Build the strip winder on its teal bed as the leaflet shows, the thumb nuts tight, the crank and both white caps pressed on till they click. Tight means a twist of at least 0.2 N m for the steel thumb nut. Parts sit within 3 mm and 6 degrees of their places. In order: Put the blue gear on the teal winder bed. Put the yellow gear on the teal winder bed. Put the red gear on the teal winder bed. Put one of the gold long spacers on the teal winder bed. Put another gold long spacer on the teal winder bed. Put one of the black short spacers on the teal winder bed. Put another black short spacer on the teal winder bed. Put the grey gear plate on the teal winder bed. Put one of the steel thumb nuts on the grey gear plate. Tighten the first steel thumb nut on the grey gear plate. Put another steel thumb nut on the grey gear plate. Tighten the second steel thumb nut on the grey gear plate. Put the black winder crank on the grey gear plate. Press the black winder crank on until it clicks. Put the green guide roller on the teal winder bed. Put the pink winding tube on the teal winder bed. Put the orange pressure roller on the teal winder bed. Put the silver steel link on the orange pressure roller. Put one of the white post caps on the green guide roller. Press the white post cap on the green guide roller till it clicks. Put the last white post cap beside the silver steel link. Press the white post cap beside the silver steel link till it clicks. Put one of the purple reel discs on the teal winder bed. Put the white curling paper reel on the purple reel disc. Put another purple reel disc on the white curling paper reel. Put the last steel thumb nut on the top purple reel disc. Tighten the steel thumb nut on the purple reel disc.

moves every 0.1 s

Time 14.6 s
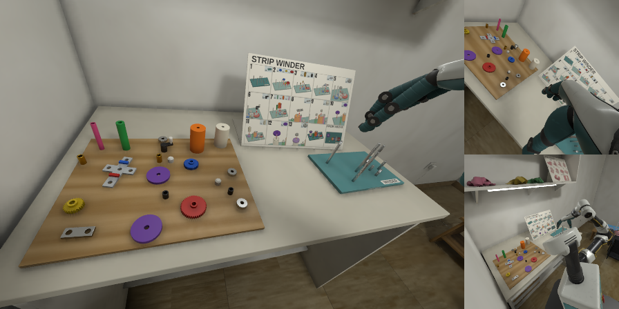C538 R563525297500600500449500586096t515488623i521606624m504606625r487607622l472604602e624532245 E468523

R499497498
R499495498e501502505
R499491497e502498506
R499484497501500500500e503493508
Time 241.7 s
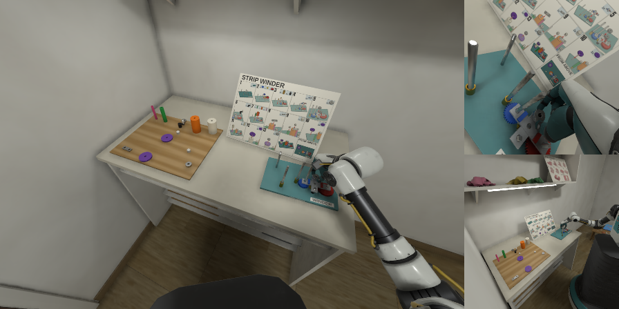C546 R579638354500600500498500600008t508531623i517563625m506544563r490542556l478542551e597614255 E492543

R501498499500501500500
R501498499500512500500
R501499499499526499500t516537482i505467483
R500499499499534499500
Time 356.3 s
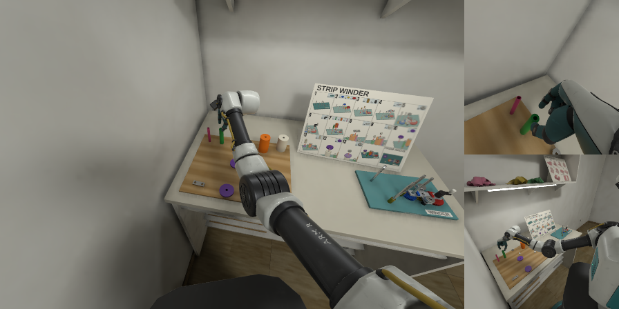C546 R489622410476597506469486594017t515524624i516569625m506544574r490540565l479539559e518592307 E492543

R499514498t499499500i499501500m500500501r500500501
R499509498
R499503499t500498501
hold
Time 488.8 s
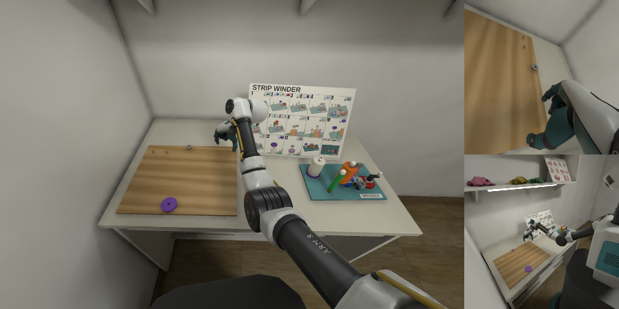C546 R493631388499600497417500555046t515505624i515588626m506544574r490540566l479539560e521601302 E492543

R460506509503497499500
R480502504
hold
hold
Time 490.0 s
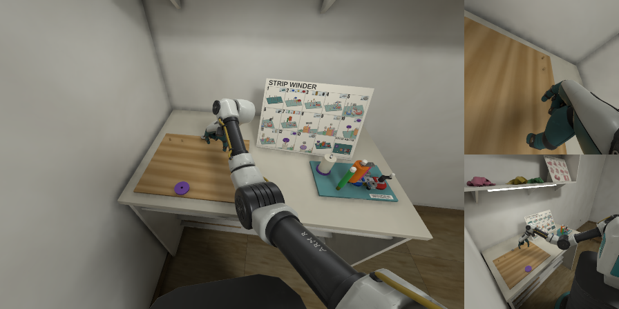C547 R484633389499600500415500553046t515505624i515588626m506544574r490540566l479539560e517597303 E492543

B439494562
B439493562
B443493559
R501500501 B452495550
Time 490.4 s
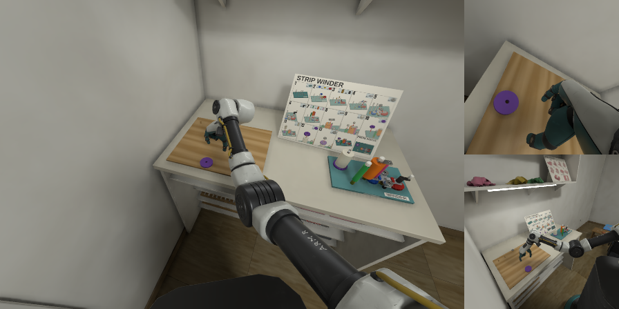C546 R483632391500600500415500553046t515505624i515588626m506544574r490540566l479539560e517596307 E492543

B463497539
B477498524
R498501502500500500500
R499501503
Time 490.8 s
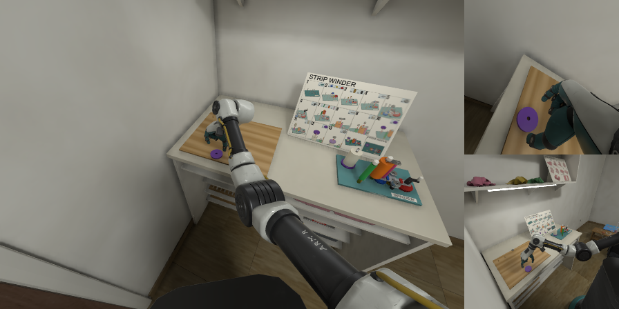C546 R483632392500600501415499553046t515505624i515588626m506544574r490540566l479539560e515596305 E492543

hold
hold
hold
hold
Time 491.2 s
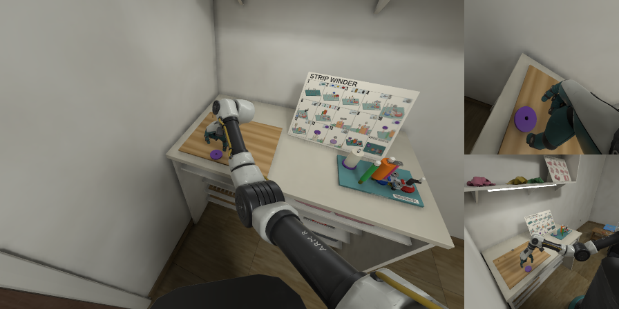C546 R483633391500600500415499553046t515505624i515588626m506544574r490540566l479539560e515596303 E492543

hold
hold
hold
hold
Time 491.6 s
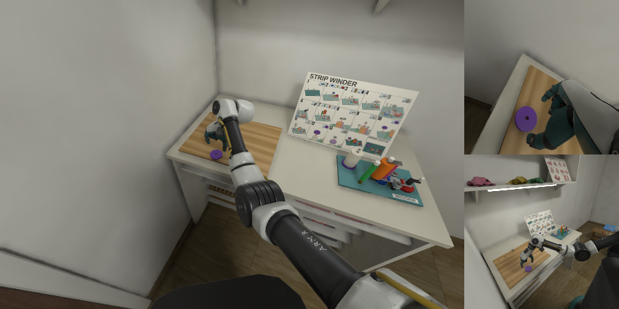C546 R483633391500600500415500553046t515505624i515588626m506544574r490540566l479539560e515596303 E492543

R498515497
R497531495
R498531495
R499516498
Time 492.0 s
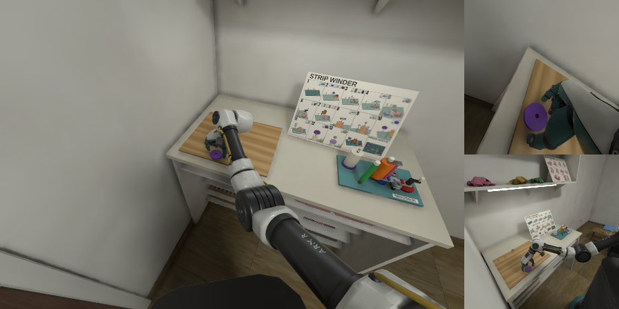C546 R483643390500600500415500553046t515505624i515588626m506544574r490540566l479539560e516599301 E492543

R499506499
hold
hold
Rt500505500i500496500
hold
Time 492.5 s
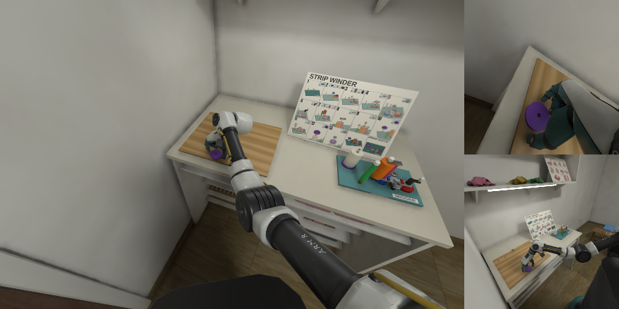C546 R483644390499600500415499553044t515506624i515587625m506544574r490540566l479539560e516599301 E492543

Rt500505500
Rt500505500i500496500
Rt500505500i500495500
hold
Rt500504500i500495500
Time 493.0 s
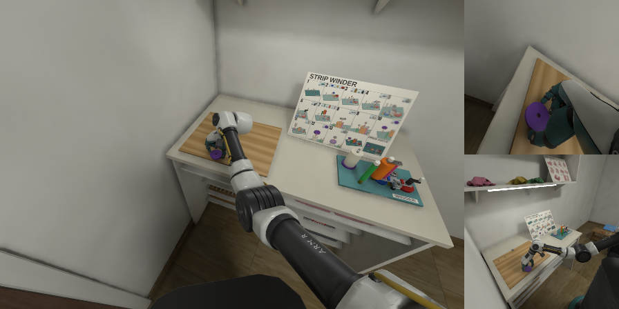C546 R483644390499600500415499553036t515512624i514582625m506544574r490540566l479539560e516599301 E492543

R500499499t500504500i500495500
hold
Rt500499500i500495500
Rt501502500i501497500
Rt500506500i501493500m500500498r500500498l500500498
Rt500508500m500500497r500500497l501500497
Ri501492499m500500497
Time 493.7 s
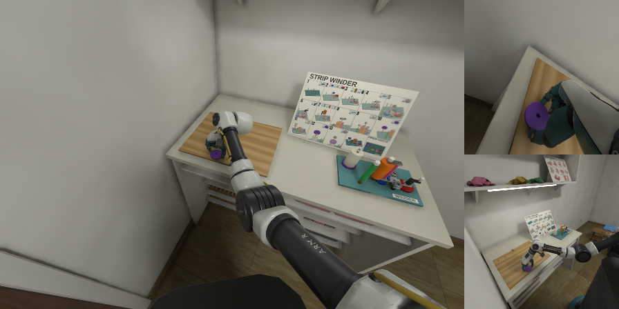C546 R483644390499600500415499553034t515513624i515580626m506544572r490540564l479539558e516599301 E492543

Rt500508499i501492499m500500497r500500497l501501497
Rm500500497r500500497
Rm500500497l500500498
Rm500500497r500500497l500500498
R499495499
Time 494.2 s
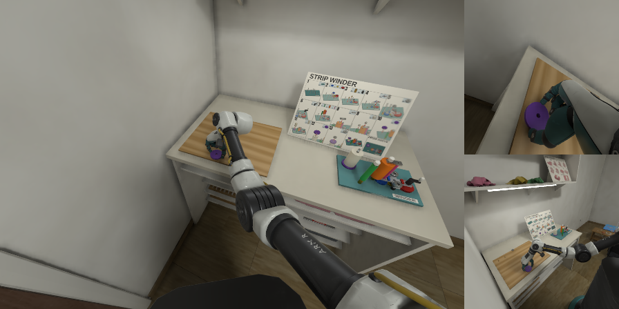C546 R483644390499600500415499553033t515513624i515579625m506544567r490540560l479540554e516599301 E492543

R500490499m500500497r500501498l500501498
R506484498
R516482497500501500500
R533484495500503500500r499501499
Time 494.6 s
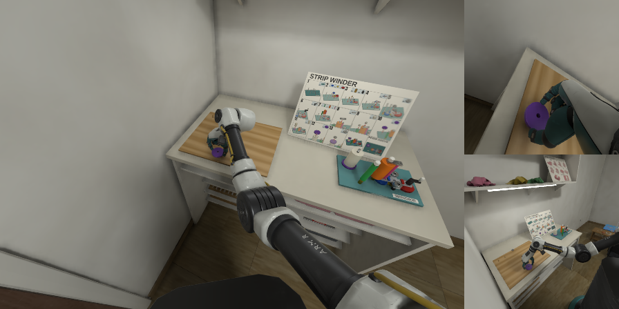C546 R486639390500600500416500554033t515514624i515579625m506544565r490541558l479541553e517600301 E492543

R547487494500504500500
R555489494500504500500
R554489494500504500500
R554489494500504500500
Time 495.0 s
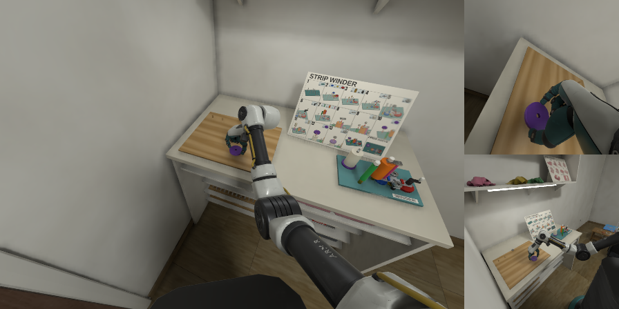C546 R507635388499600501419499559033t515514624i515579625m506544565r490542558l478541553e529607299 E492543

R553489493499504500500
R555488493499504499500
R554488494500504499500
R554489494500504500500
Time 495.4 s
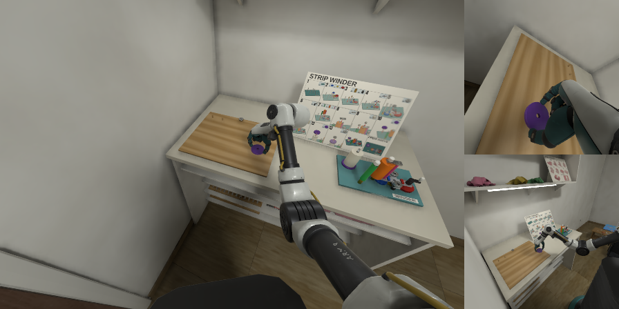C546 R530631385500600501423500563033t515514624i515579625m506544565r490542558l478541553e546610298 E492543

R553489494500504500500
R554489493500505500500
R554488493500505500500
R555488494500504500500
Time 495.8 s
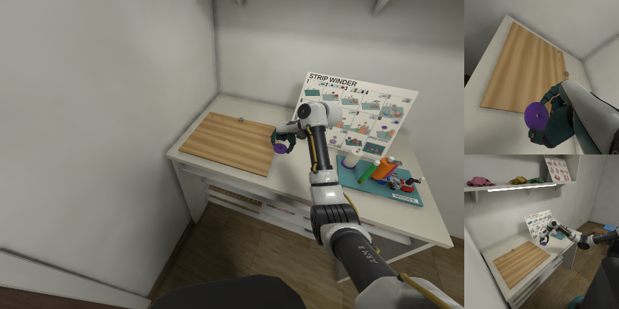C546 R552627383500600501427499568033t515514624i515579625m506544565r490542558l478541553e564609295 E492543

R554488494500504500500
R553489493499504500500
R554488493499505500500t501508499r500501499
R554488494500505500500
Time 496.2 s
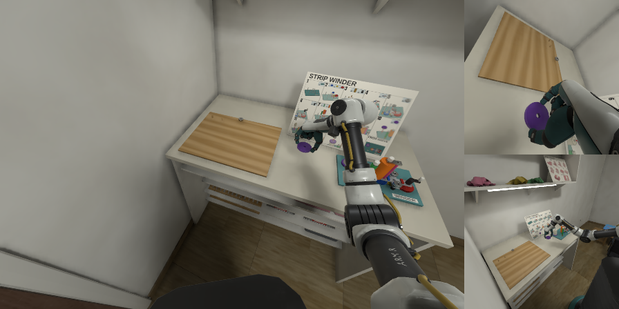C546 R575623381500600500431500573033t515514624i515579625m506544565r490542558l478541553e581603292 E492543

R555488494501505500500
R554488493500504500500
R553488493500504500500
R553488493500504499500
